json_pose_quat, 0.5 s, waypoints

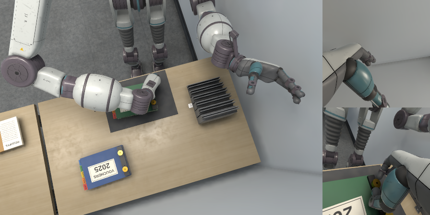R 379 13 45, -3 1 -100, -81 59 3, 14, tips 25 34 134, 26 82 135, 9 54 88. L 574 371 524, 81 -17 56, -22 -97 2, 119, tips 21 14 152, 30 -130 154, 6 -130 154. Base. Camera 703 12 1189, -19 3 -98, 13 99 1
{"right": {"position": [0.379, 0.013, 0.045], "rotation": [0.009, 0.453, -0.891, -0.011], "gripper": 0.014, "thumb": [0.025, 0.034, 0.134], "index": [0.026, 0.082, 0.135], "middle": [0.009, 0.054, 0.088]}, "left": {"position": [0.574, 0.371, 0.524], "rotation": [0.105, 0.468, -0.043, 0.876], "gripper": 0.119, "thumb": [0.021, 0.014, 0.152], "index": [0.030, -0.130, 0.154], "middle": [0.006, -0.130, 0.154]}, "base": [0.000, 0.000, 0.000]}

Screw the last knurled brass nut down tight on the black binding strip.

{"right": {"position": [0.378, 0.009, 0.045], "rotation": [0.005, 0.322, -0.947, -0.015], "gripper": 0.003, "thumb": [0.025, 0.044, 0.130], "index": [0.027, 0.072, 0.131], "middle": [0.009, 0.054, 0.090]}, "left": {"thumb": [0.021, 0.013, 0.152]}}
